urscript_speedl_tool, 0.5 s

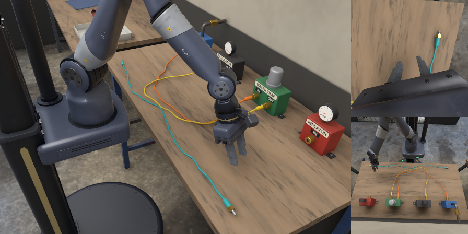R 189 587 584, 28 93 -22, -63 1 -78, 40. Base. Camera 673, 1 61 79, 100 -2 0

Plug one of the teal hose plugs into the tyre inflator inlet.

speedl(in_tool([0.045, 0.172, 0.062, -0.23, -0.01, 0.62]), a=5)
rq_move(162)
set_base([0.000, 0.000, 0.000])
